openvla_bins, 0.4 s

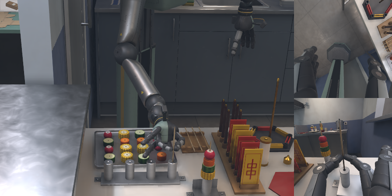R 84 162 1462, 18 41 -89, -98 6 -17, 0, tips 0 -9 145, 23 96 135, 0 8 147, -23 91 138. L 402 -212 1918, -2 91 41, -57 32 -75, 126, tips 0 76 145, 23 -74 147, 0 -74 147, -23 -74 147. Base. Camera 855, 2 -91 -41

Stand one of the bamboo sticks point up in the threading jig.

128 126 128 129 129 129 5 128 126 128 128 128 128 128 132 129 128 128 128 128 128 128 128 128 128 255 128 128 128 128 128 128 128 128 128 128 128 128 128 128 128
